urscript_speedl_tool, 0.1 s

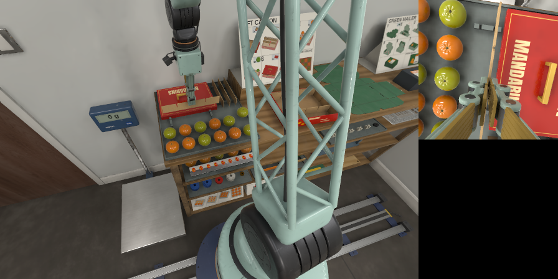R -81 522 631, 0 100 1, -27 -1 96, 2. Camera 640, 0 79 61, 100 0 0

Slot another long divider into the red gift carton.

speedl(in_tool([-0.205, -0.021, -0.064, 0.00, 0.00, 0.00]), a=5)
rq_move(255)
